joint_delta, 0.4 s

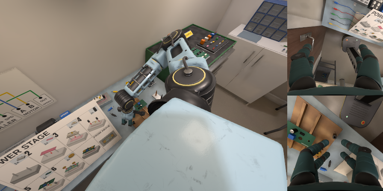R joints 70 69 -114 131 53 -65 -36, 285 -238 875, 0 0 -100, -31 95 0, 28, tips 19 -22 131, 19 22 131, -19 22 131, -19 -22 131. L joints 158 70 -137 96 -68 107 -69, 412 410 1269, 0 0 -100, 0 -100 0, 112, tips 19 66 131, 19 -66 131, -19 -66 131, -19 66 131. Torso joints 808. Base. Head -60 56. Camera 88 -61 1496, 28 -49 -83, -86 -50 0

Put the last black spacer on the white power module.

R497487483481488519507501i500500500m500500500r500500500
